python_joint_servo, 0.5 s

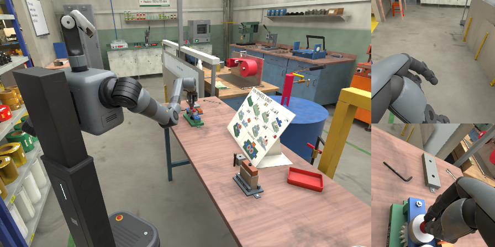R joints 42 13 -15 73 21 -70 5, 726 -133 929, 3 0 -100, 95 32 3, 0, tips 16 39 123, 24 53 125, 6 49 123, -13 40 64. L joints -27 28 32 125 39 -63 60, 408 537 938, 50 -38 -78, -51 -86 9, 36, tips 17 -10 123, 27 -82 125, 6 -44 75, -13 -40 66. Torso joints 675. Base. Camera -499 -844 1485, 76 47 -44, 52 -86 -3
right.servo_j([0.739, 0.219, -0.259, 1.269, 0.369, -1.226, 0.080])
right.gripper.move(0.000)
right.move_thumb(0.016, 0.039, 0.123)
right.move_index(0.024, 0.053, 0.125)
right.move_middle(0.006, 0.049, 0.123)
right.move_ring(-0.013, 0.040, 0.064)
left.servo_j([-0.478, 0.488, 0.563, 2.180, 0.672, -1.091, 1.048])
left.gripper.move(0.036)
left.move_thumb(0.017, -0.010, 0.123)
left.move_index(0.027, -0.082, 0.125)
left.move_middle(0.006, -0.044, 0.075)
left.move_ring(-0.013, -0.040, 0.066)
torso.move(0.675)
base.move(0.000, 0.000, 0.000)

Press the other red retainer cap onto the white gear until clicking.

right.servo_j([0.739, 0.223, -0.252, 1.304, 0.375, -1.281, 0.088])
right.gripper.move(0.024)
right.move_thumb(0.017, 0.024, 0.124)
right.move_index(0.025, 0.068, 0.125)
right.move_middle(0.006, 0.067, 0.124)
right.move_ring(-0.013, 0.040, 0.066)
left.servo_j([-0.481, 0.488, 0.567, 2.184, 0.676, -1.092, 1.047])
left.move_index(0.027, -0.083, 0.125)
left.move_middle(0.006, -0.043, 0.075)
